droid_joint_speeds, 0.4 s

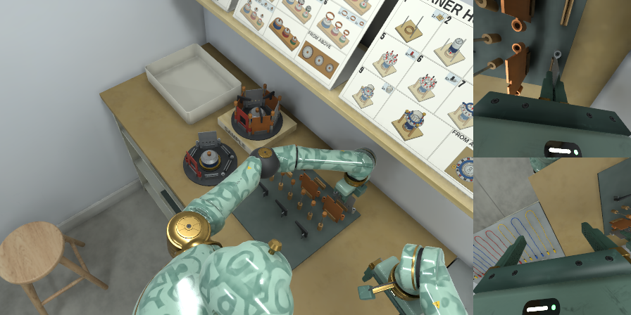R joints 133 28 -94 105 -96 115 -142, 402 -89 323, 0 0 -100, 0 100 0, 110. L joints 91 30 -86 60 117 -105 -17, 619 258 68, 0 0 -100, 98 18 0, 2. Torso joints 303. Base. Camera 21 -150 1169, 25 53 -81, 90 -45 -1

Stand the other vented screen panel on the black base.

[0.00, 0.00, 0.00, 0.00, 0.00, 0.00, 0.00, 0.00, 0.01, 0.00, 0.00, 0.00, 0.01, -0.01, 0.01, 1.00, 0.000, 0.000, 0.000, 0.000]
